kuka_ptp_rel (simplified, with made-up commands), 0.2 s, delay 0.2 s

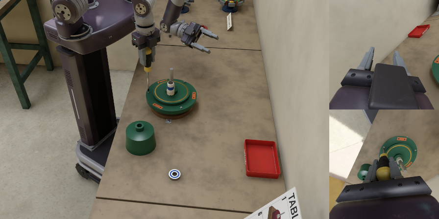R joints -20 5 31 119 0 25 36, 328 -90 223, 1 0 -100, 27 96 0, 30. L joints -4 29 67 103 0 -104 -40, 463 164 214, 100 -6 -7, -9 -76 -64, 56. Torso joints 786. Base. Camera 1015 -925 944, -44 60 -67, 81 58 -1

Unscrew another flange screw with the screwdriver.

R: PTP_REL {A1 -0.49, A2 0.23, A3 0.01, A4 -0.43, A5 -1.42, A6 0.41, A7 27.02}
R: GRIP(20.5)
